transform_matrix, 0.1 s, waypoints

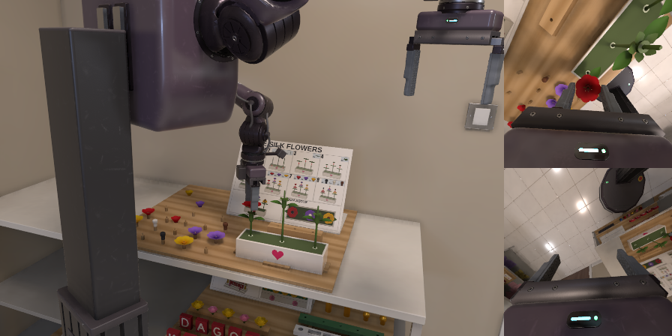R 290 -440 557, 0 0 -100, 0 100 0, 110. L 394 96 177, 0 0 -100, -48 -88 0, 48. Base. Camera -395 -692 622, 68 68 -29, 71 -70 3
right matrix: -1.000 -0.001 -0.002 0.290 -0.001 1.000 0.002 -0.440 0.002 0.002 -1.000 0.557; gripper: 0.110
left matrix: 0.878 -0.479 0.001 0.394 -0.479 -0.878 0.003 0.096 0.000 -0.003 -1.000 0.177; gripper: 0.048
base: 0.000 0.000 0.000

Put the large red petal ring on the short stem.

right matrix: -1.000 -0.001 -0.001 0.291 -0.001 1.000 0.001 -0.440 0.001 0.001 -1.000 0.557
left matrix: 0.877 -0.481 0.004 0.394 -0.481 -0.877 -0.001 0.095 0.004 -0.001 -1.000 0.161; gripper: 0.070
base: 0.000 0.000 0.001
